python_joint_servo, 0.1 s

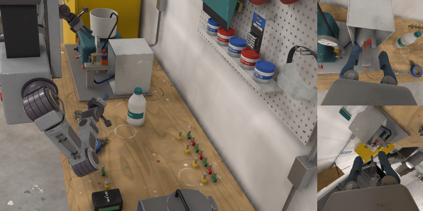R joints 29 18 100 106 -10 22 152, 317 144 220, 47 87 -17, -53 12 -84, 36. L joints 158 56 -65 72 -60 -27 134, 334 607 339, 75 -14 -65, -18 -98 0, 44. Torso joints 682. Camera 16 -1242 1176, 32 76 -56, 94 -31 11
right.servo_j([0.504, 0.310, 1.739, 1.857, -0.177, 0.376, 2.661])
right.gripper.move(0.036)
left.servo_j([2.765, 0.970, -1.142, 1.259, -1.051, -0.474, 2.332])
left.gripper.move(0.044)
torso.move(0.682)

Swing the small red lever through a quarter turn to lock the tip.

finish()
